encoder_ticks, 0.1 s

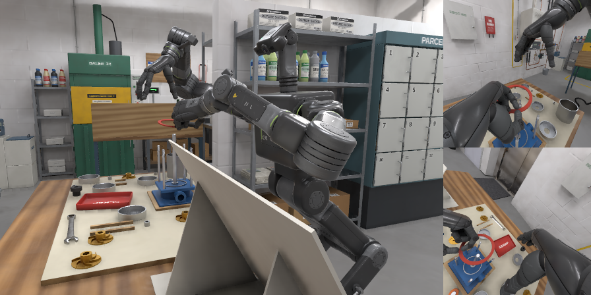R joints 117 34 -69 99 89 -92 50, 467 -75 344, -4 7 -100, 94 34 -1, 96, tips 15 -12 123, 21 106 124, 4 106 125, -13 107 122, -28 104 102. L joints 82 53 -57 129 77 -51 67, 408 31 251, -8 -69 -72, -91 35 -24, 0, tips 18 -36 106, 19 -54 108, 7 -44 68, -10 -41 60, -22 -40 55. Torso joints 242. Base. Camera 647 971 343, -35 -92 -16, -93 36 1
3377,2430,1259,3175,3060,1003,2617,96,15,-12,123,21,106,124,4,106,125,-13,107,122,-28,104,102,2977,2653,1399,3515,2930,1470,2812,0,18,-36,106,19,-54,108,7,-44,68,-10,-41,60,-22,-40,55,242,0,0,2048

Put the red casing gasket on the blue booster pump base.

3378,2430,1260,3175,3061,1003,2617,96,15,-12,123,21,106,124,4,106,125,-13,107,122,-28,104,102,2979,2626,1395,3520,2912,1471,2829,0,18,-38,105,19,-52,107,7,-44,68,-10,-42,60,-21,-41,55,242,0,0,2048
